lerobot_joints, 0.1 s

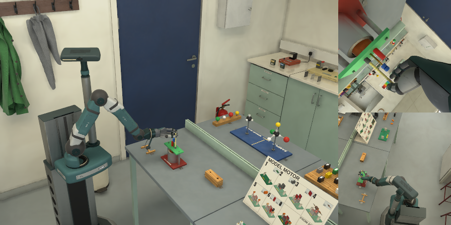R joints -68 23 125 -55 -91, 320 560 212, 85 52 -4, -52 85 -5, 13, tips 15 32 125, 22 61 125, 4 60 123. Torso joints 584. Base. Camera 1625 -631 1281, -67 58 -46, 65 76 1
{"j1.pos": -68.2, "j2.pos": 23.1, "j3.pos": 125.5, "j4.pos": -55.3, "j5.pos": -91.0, "grip.pos": 14, "thumb_x.pos": 14.7, "thumb_y.pos": 32.0, "thumb_z.pos": 124.9, "index_x.pos": 21.5, "index_y.pos": 60.5, "index_z.pos": 124.5, "middle_x.pos": 3.5, "middle_y.pos": 60.1, "middle_z.pos": 122.8, "t1.pos": 583.7, "forward.pos": 0.0, "left.pos": 0.0, "turn_left.pos": 0.0}

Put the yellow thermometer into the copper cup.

{"j1.pos": -68.2, "j2.pos": 23.1, "j3.pos": 125.5, "j4.pos": -55.3, "j5.pos": -91.0, "grip.pos": 20, "thumb_x.pos": 14.8, "thumb_y.pos": 29.4, "thumb_z.pos": 125.0, "index_x.pos": 23.4, "index_y.pos": 63.2, "index_z.pos": 125.5, "middle_x.pos": 5.7, "middle_y.pos": 63.6, "middle_z.pos": 124.5, "t1.pos": 583.7, "forward.pos": -0.2, "left.pos": 0.0, "turn_left.pos": 0.0}
